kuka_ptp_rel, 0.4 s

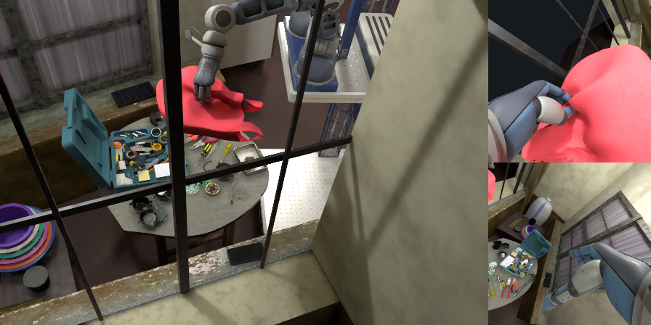R joints -41 -6 1 67 -24 90 36, 502 54 1093, 0 0 -100, 100 0 0, 81, tips 13 -10 103, 18 89 104, 3 90 105, -11 90 102. L joints 73 31 55 79 119 -61 -116, 636 552 840, 2 5 -100, -31 -95 -6, 0, tips 10 -43 100, 18 -49 105, 4 -52 105, -11 -48 103. Torso joints 773. Camera 642 1551 1801, -9 -62 -78, -100 6 7

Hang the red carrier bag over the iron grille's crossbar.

L: PTP_REL {A1 2.35, A2 4.87, A3 -0.01, A4 -10.07, A5 0.93, A6 -1.07, A7 -10.51}
L: SET_middle({middle_x -0.1, middle_y 1.2, middle_z 0.1})
